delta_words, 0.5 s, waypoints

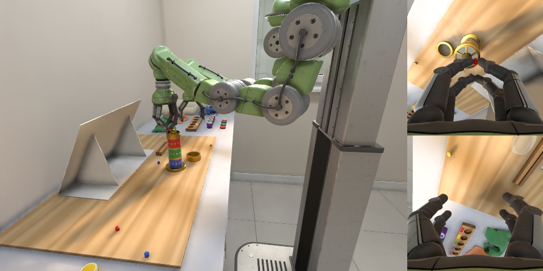R -69 311 1147, 0 100 0, -96 0 -29, 100, tips 19 -58 146, 18 59 147, -18 58 147, -18 -58 147. L -154 261 845, 0 100 0, -81 0 -59, 7, tips 19 12 147, 18 -11 147, -18 -6 145, -18 6 145. Base. Camera 1260, -1 34 94, 100 2 0

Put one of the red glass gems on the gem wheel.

R right 0 tipaway 0 open 1t500499500i500500500m500500500r500501500 L down 14 near 1 ccw 1 close 7t500492497i500511495m500506497r500494497 B500500500
